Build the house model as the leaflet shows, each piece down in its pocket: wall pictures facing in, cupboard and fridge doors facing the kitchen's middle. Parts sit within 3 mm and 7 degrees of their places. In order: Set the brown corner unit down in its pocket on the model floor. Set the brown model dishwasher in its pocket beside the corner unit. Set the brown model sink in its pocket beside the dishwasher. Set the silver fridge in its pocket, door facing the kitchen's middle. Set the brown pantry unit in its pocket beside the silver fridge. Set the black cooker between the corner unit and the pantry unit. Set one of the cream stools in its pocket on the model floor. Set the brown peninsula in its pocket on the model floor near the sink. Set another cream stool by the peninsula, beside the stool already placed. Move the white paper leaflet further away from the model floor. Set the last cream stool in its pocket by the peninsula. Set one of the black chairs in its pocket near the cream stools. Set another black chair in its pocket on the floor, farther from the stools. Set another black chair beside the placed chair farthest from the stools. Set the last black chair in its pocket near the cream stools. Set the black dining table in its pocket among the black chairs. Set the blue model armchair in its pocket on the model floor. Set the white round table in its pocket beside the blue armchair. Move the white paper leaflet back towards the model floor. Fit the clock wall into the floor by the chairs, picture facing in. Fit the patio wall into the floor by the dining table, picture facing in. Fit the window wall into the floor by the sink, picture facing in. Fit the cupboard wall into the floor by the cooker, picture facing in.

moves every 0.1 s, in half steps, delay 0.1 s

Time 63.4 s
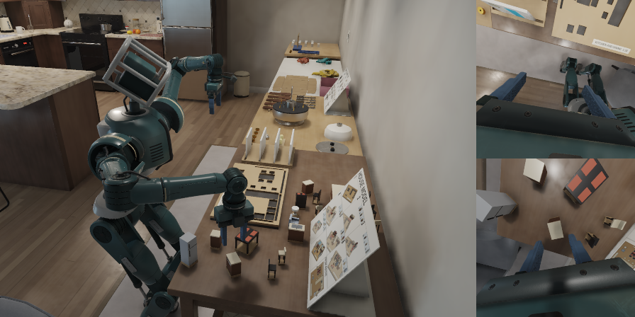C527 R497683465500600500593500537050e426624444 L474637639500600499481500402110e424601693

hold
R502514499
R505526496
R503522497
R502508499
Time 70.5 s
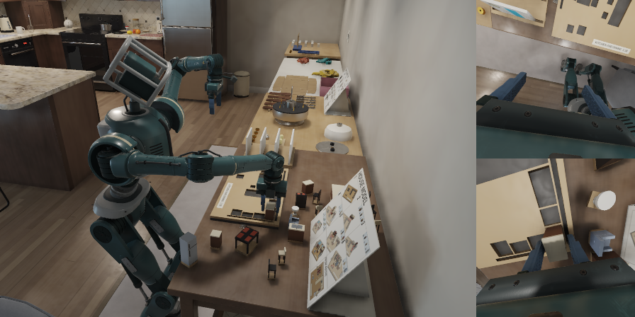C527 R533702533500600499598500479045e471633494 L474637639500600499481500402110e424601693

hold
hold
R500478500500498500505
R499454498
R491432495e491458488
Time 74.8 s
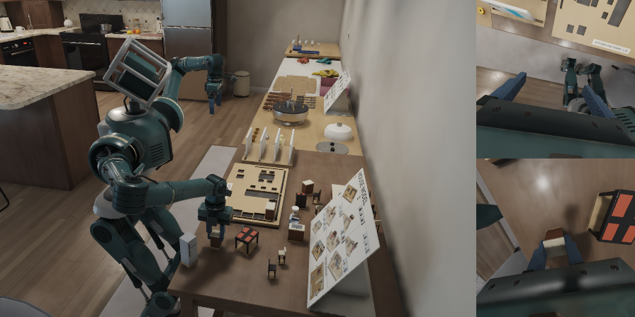C527 R482705494500600500597500476034e430628445 L474637639500600499481500402110e424601693

R500500500500500500494
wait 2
R500476500e496484501
R500448500
R500420500
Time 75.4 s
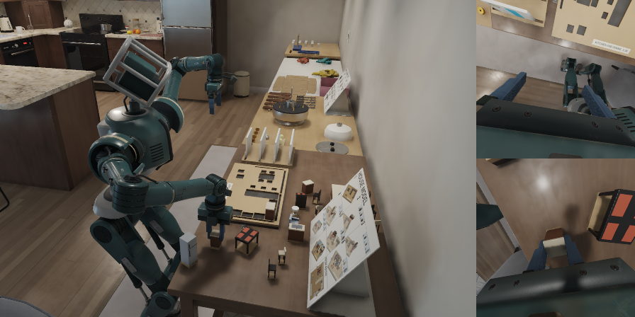C527 R482703494500600500597500476033e430627445 L474637639500600499481500402110e424601693

R501406504
R514400514
R530406527e524452527
R555434552
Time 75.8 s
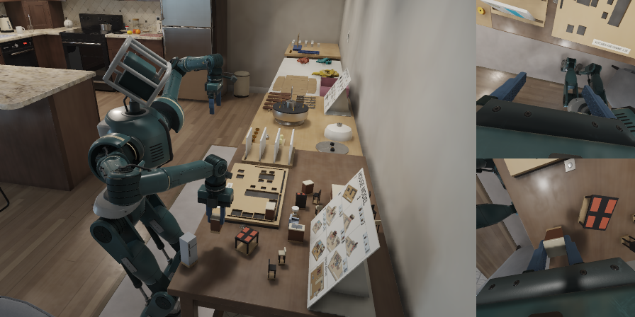C527 R482687495500600500597500476033e428620445 L474637639500600499481500402110e424601693

R573464572500498500500
R583488581
R586496582500498500500
R587502584
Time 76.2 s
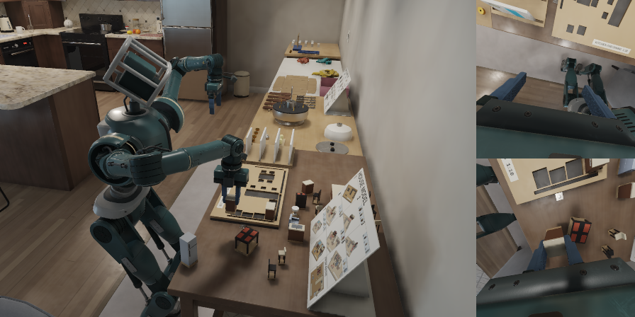C527 R495675507500600500597500477033e443613458 L474637639500600500481500402110e424601693

R589502585501498497500
R589502583501496497500e567508598
R589502583e561512607
R586506582e555522612
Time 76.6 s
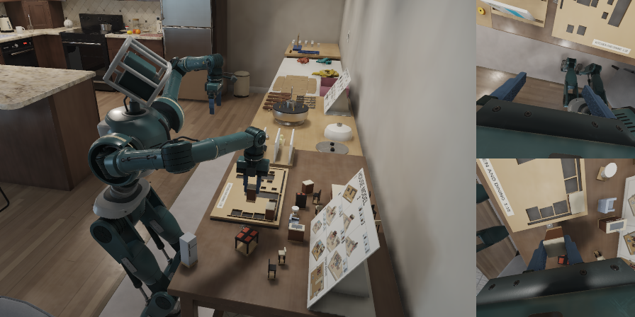C527 R514675524499600500598501478033e460614478 L474637639501600500481500402110e424601693

R582512577501498497500e546532613
R567532562
R549550543
R527562519
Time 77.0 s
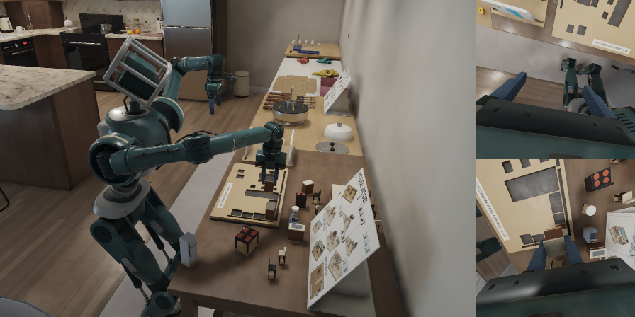C527 R532678542499600501598501480033e470621501 L474637639500600499481500402110e424601693

R510564505
R502558499
R500550500
R502530499
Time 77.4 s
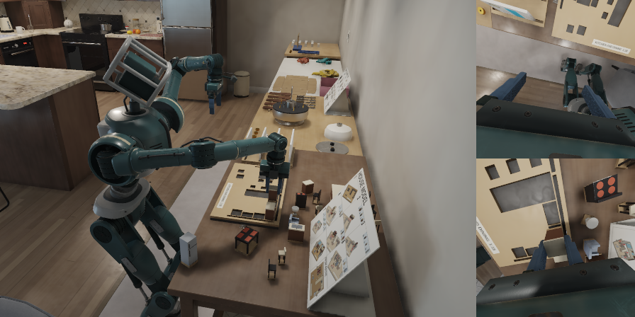C527 R536689545500600501598500480033e472628506 L474637639500600499481500402110e424601693

hold
hold
hold
hold
R498508494
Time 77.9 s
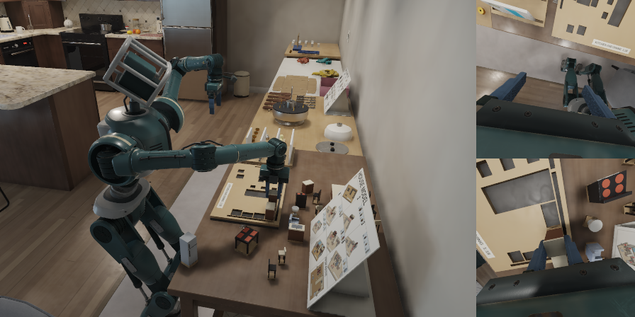C527 R536694545500600500598500480033e473630506 L474637639500600499481500402110e424601693

R494516490
R494520490
R496516495
R499516498
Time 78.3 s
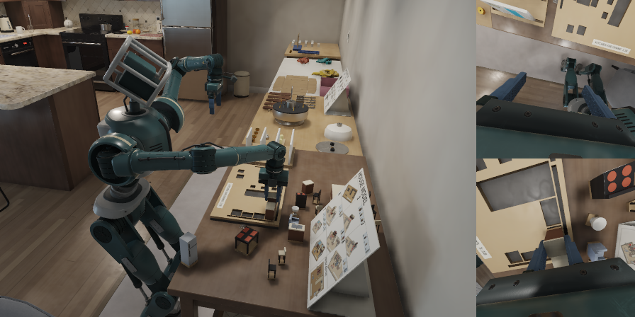C527 R535697543500600501598500480033e472631504 L474637639500600499481500402110e424601693

R500516500
R500518500
R500518500
R500512500
